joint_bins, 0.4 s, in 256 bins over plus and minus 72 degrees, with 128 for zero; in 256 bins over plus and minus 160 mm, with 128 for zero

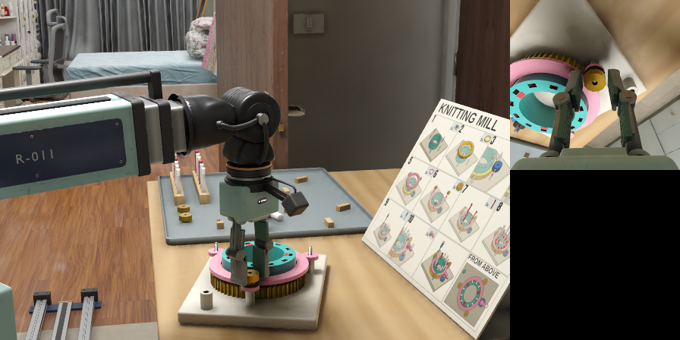R joints 22 93 16 4 0 -93 72, 494 -179 74, 0 0 -100, -100 6 0, 31. Torso joints 666. Base. Camera -260 -863 479, 72 64 -24, 66 -75 -1

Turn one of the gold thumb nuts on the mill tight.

128 128 128 128 128 128 48 83 128 128 128 128
